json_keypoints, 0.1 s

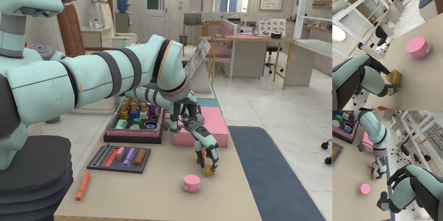R 500 -299 192, 0 0 -100, 76 65 0, 11, tips 14 23 90, 15 56 92, 5 37 62. L 609 -195 24, 9 -15 -99, -51 84 -17, 14, tips 13 -20 105, 13 -58 105, 5 -36 55. Base. Camera 331 -881 466, 20 91 -35, 98 -21 2
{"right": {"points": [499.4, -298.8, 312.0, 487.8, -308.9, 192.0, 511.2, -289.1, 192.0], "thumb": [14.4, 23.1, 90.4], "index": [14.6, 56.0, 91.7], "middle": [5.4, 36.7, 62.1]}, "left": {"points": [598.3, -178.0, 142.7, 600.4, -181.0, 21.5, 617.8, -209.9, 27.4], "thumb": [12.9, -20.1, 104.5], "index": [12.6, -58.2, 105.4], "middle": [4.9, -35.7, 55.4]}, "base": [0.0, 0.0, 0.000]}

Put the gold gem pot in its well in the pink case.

{"right": {"points": [499.4, -298.7, 312.0, 487.9, -308.7, 192.0, 511.2, -289.1, 192.0], "thumb": [14.9, 22.5, 90.5], "middle": [5.4, 36.7, 61.8]}, "left": {"points": [598.3, -178.0, 142.7, 604.0, -187.0, 22.8, 614.2, -203.9, 26.2], "thumb": [13.8, -30.7, 102.4], "index": [13.9, -47.3, 103.1], "middle": [4.6, -34.2, 53.2]}, "base": [0.1, 0.0, 0.000]}
